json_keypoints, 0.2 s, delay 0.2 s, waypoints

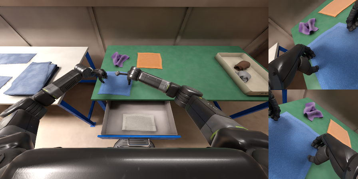R 553 43 841, 0 14 -99, 100 2 0, 36, tips 15 21 124, 21 72 125, 4 72 125, -12 73 122, -28 75 110. L 572 252 841, -2 -14 -99, -98 19 0, 36, tips 15 -21 124, 21 -72 125, 4 -72 125, -13 -72 122, -28 -75 109. Base. Head 0 54. Camera 73 2 1415, 57 0 -82, 0 -100 0
{"right": {"points": [553.4, 27.0, 960.2, 525.0, 42.9, 841.3, 581.3, 43.9, 841.3], "thumb": [15.1, 21.0, 124.4], "index": [20.7, 72.4, 125.2], "middle": [3.8, 72.2, 125.4], "ring": [-12.4, 73.0, 121.9], "little": [-27.7, 74.9, 109.5]}, "left": {"points": [574.5, 268.5, 959.8, 544.2, 256.8, 841.0, 599.0, 246.4, 841.1], "thumb": [15.3, -21.4, 124.5], "index": [21.0, -72.0, 125.1], "middle": [3.9, -72.2, 125.3], "ring": [-12.5, -72.4, 122.0], "little": [-27.7, -74.9, 109.2]}, "base": [0.0, 0.0, 0.000], "head": [0.000, 0.948]}

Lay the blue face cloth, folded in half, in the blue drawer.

{"right": {"points": [553.5, 26.5, 958.5, 524.2, 42.5, 839.6, 581.9, 43.6, 839.6], "thumb": [14.9, 20.7, 124.3], "index": [21.6, 73.3, 125.4], "middle": [3.8, 72.3, 125.4], "ring": [-12.4, 73.2, 121.9], "little": [-27.5, 74.1, 109.3]}, "left": {"points": [574.5, 268.2, 957.3, 544.3, 256.6, 838.4, 598.9, 246.2, 838.5], "thumb": [15.3, -20.7, 124.4], "index": [21.0, -71.8, 125.1], "middle": [3.8, -72.2, 125.4], "little": [-27.2, -74.7, 108.8]}, "base": [-0.5, 0.0, 0.000]}
